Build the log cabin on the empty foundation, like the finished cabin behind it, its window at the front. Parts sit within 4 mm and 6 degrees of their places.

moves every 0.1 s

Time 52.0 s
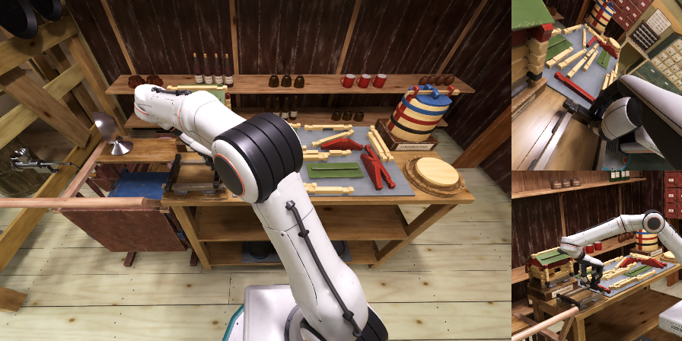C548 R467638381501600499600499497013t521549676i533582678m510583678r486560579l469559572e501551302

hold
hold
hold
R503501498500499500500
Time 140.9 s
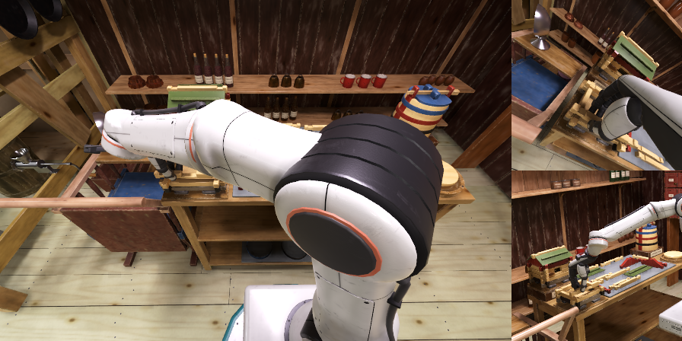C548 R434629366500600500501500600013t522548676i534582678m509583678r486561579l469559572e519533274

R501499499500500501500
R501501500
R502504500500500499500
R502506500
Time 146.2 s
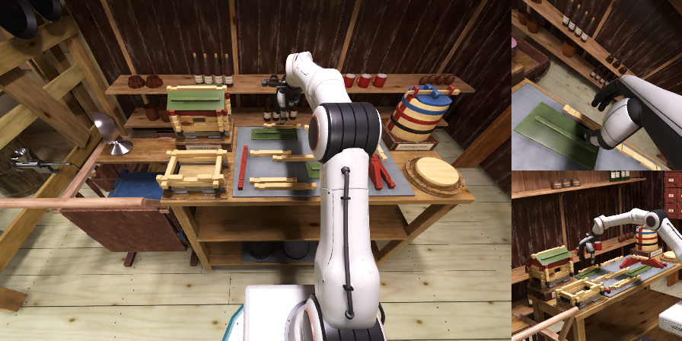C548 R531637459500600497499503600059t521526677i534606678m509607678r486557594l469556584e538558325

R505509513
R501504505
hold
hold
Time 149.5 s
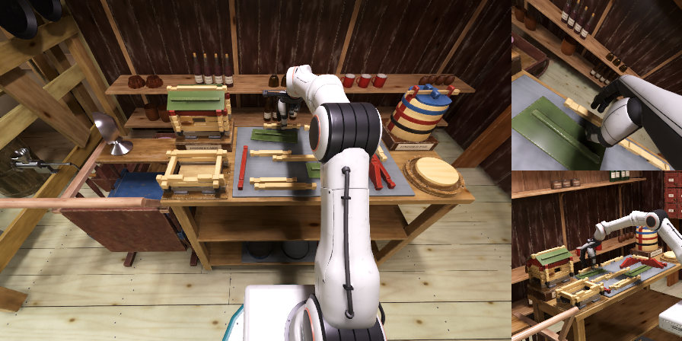C548 R532646457500600499500501600041t521535677i533597678m509599678r486557594l469556584e538557324

Rt500510500i500494500m500488500
R501498499t500503500i500494500m500495500
Rt500503500m500496500
Rt500503499i500496499m500499499
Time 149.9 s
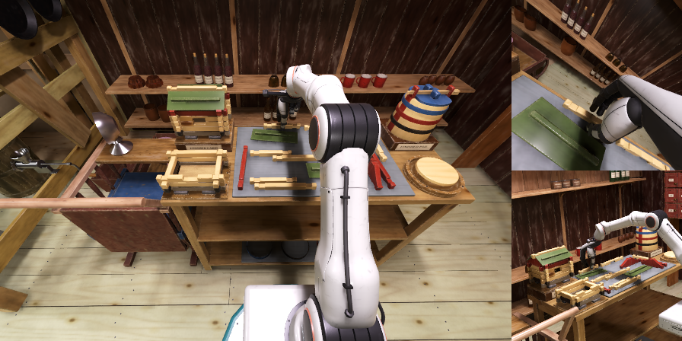C548 R532646458500600499500501600027t521542677i533590678m509591678r486557594l469556584e538558324

Rt500501500i500499500m500499500
hold
Ri500501500
R500502501
R500505503t500501500
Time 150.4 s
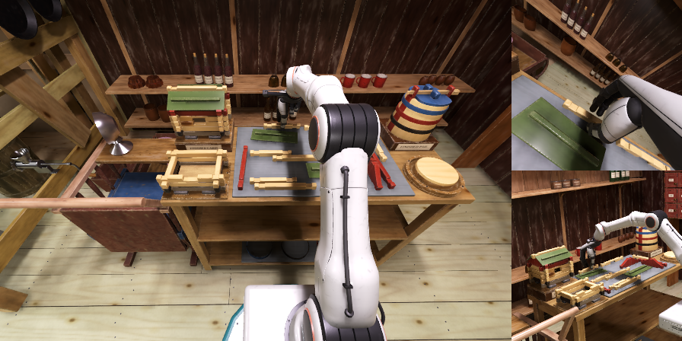C548 R532646458500600499500501600026t521542677i533590678m509590678r486557594l469556584e538558325

R500508502
R501508500
R501505499
hold
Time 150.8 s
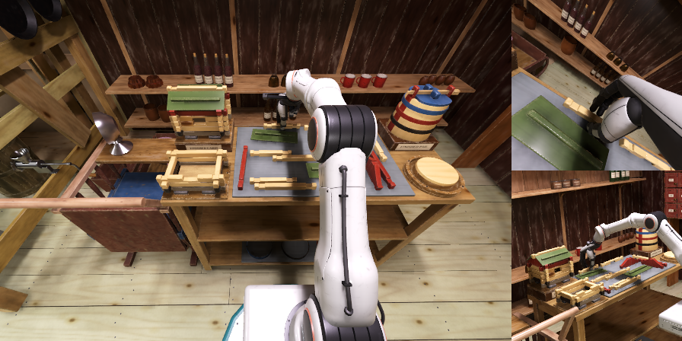C548 R532649459500600499500501600025t521543677i533590678m509590678r486557594l469556584e538560326

hold
Rt500503500i500498500m500497500
Rt500505500i500496500m500495500
Rt500505500i500496500m500495500
Rt500505500i500495500m500495500
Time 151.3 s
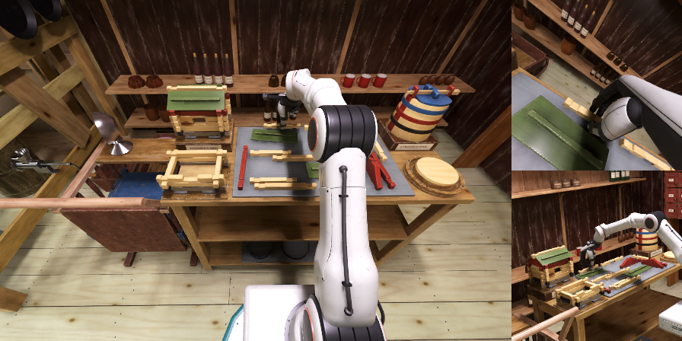C548 R532649459500600499500501600017t522547677i534586678m509586678r486557594l469556584e538560326

Rt500505500i500495500m500495500
R500499499t500499500i500498500m500500499
Rt500507497i499498499m500497498r500501499
Rt501515495i499495498m499494497r500500496l501500497
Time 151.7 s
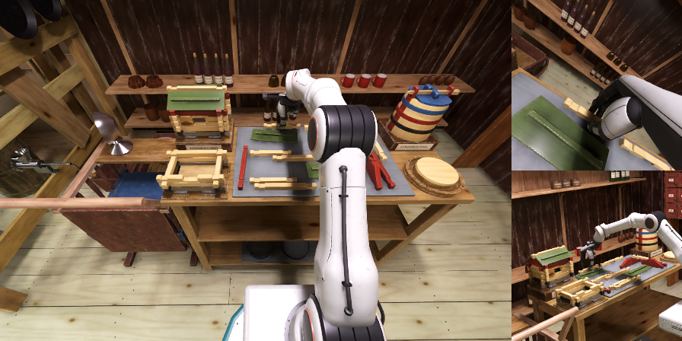C548 R532649459500600499500501600015t521548677i534584678m509584678r486557593l469556584e538560326

Rt502521493i499492497m499491496l501501496
Rt502518494r500500496
Rr500500496l501501497
Rr500500496l501501497
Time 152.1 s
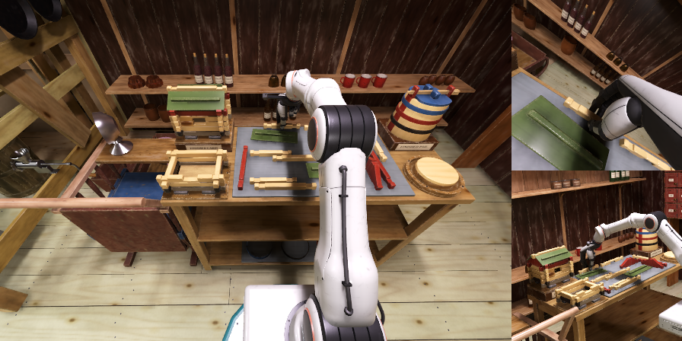C548 R532649459500600499500501600013t522550676i534584678m509584677r486557588l470557580e538560326

Rr499501496l500501497
Rr499501496l500501497
hold
R500497499r500501496l500501497
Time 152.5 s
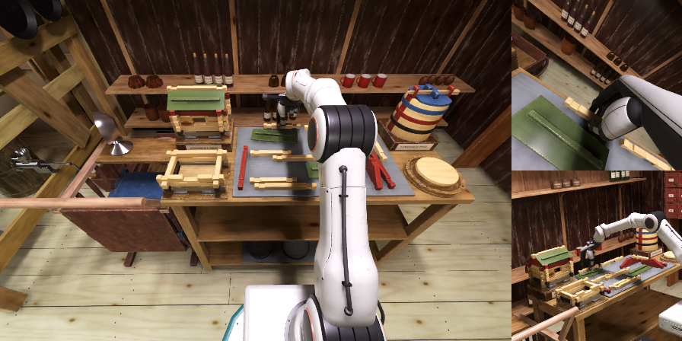C548 R532649459500600499500501600013t522550676i534584678m509584677r486558584l470558576e538560326

R500487499
R500476497r500502497l500501497
R497466489
R491465478500498500500
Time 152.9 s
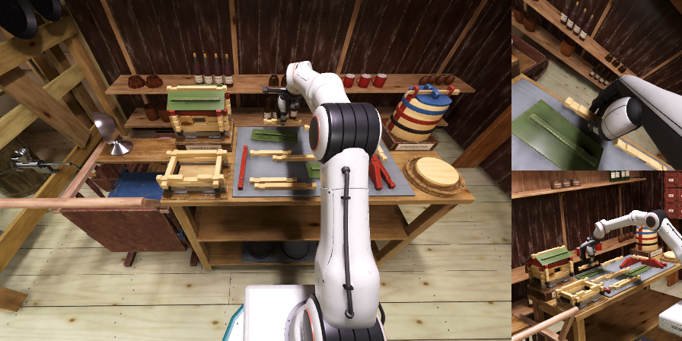C548 R532643458500600499500501600013t522550676i534584678m509584677r486559580l469560573e538556323

R485470464500495500500i498491497r499502499
R481480455499492500500
R478487451499488500500
R476491450499485500500
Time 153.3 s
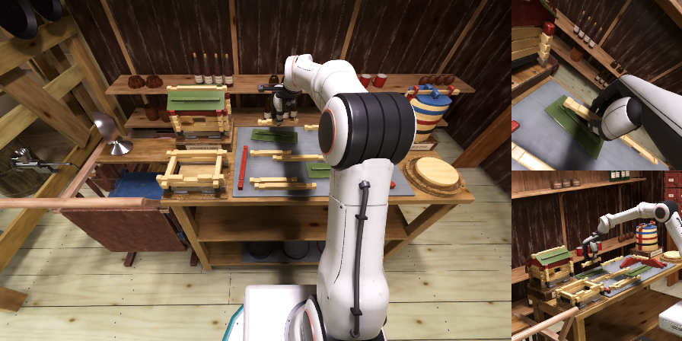C548 R525632442500600500491500600013t522550676i533584678m509584677r485561579l469560572e536543307

R477494454499483500500
R478495458498481501500
R476495460498480501500
R475495461498481501500
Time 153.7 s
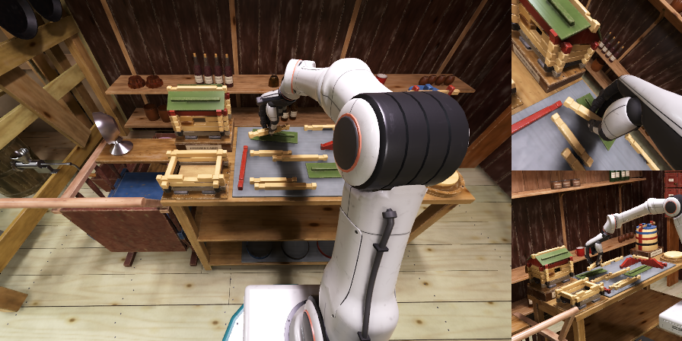C548 R513629421501600500462500593013t522550676i533584678m509584677r485561579l469560572e536536293

R474495463498481501500
R472495464498481501500
R470495467499481501500
R467495469499481501500
